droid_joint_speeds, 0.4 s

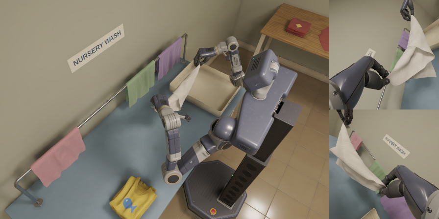R joints 51 55 -25 117 76 -96 -5, 451 -200 1223, 32 27 -91, 69 59 42, 0, tips 12 36 126, 23 46 124, 8 50 126, -10 43 56, -22 41 51. L joints 60 61 -25 119 84 -92 -21, 439 233 1262, 54 -12 -83, -51 74 -44, 0, tips 15 -35 125, 24 -49 125, 8 -49 126, -10 -43 56, -22 -42 51. Torso joints 650. Base. Camera -19 852 2218, 34 -51 -79, -81 -58 3

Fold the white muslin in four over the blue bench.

[0.00, 0.00, 0.00, 0.00, 0.00, 0.00, 0.00, 1.00, 0.000, 0.000, 0.000, 0.000, 0.000, 0.000, 0.000, 0.000, 0.000, 0.000, 0.000, 0.000, 0.000, 0.000, 0.000, 0.00, 0.00, 0.00, 0.00, 0.00, 0.00, 0.00, 1.00, 0.000, 0.000, 0.000, 0.000, 0.000, 0.000, 0.000, 0.000, 0.000, 0.000, 0.000, 0.000, 0.000, 0.000, 0.000, 0.000, 0.000, 0.000, 0.000]
